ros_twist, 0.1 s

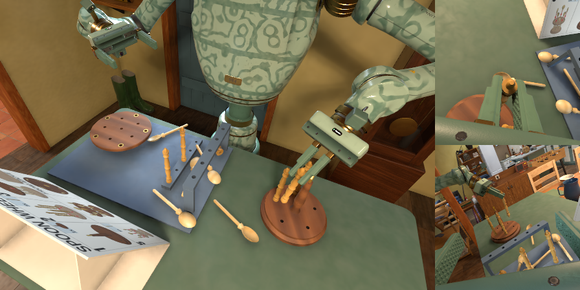R 360 -202 310, 34 94 -7, 92 -35 -15, 110. L 475 270 212, 58 -38 -72, -46 -88 9, 14. Camera 833 224 581, -68 -25 -69, -41 91 6

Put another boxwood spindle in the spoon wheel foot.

right_twist: {linear: {x: 0.000, y: 0.000, z: 0.000}, angular: {x: 0.00, y: 0.00, z: 0.00}}
right_gripper: {position: 0.110}
left_twist: {linear: {x: -0.055, y: 0.205, z: -0.102}, angular: {x: 0.21, y: -0.28, z: 0.27}}
left_gripper: {position: 0.000}
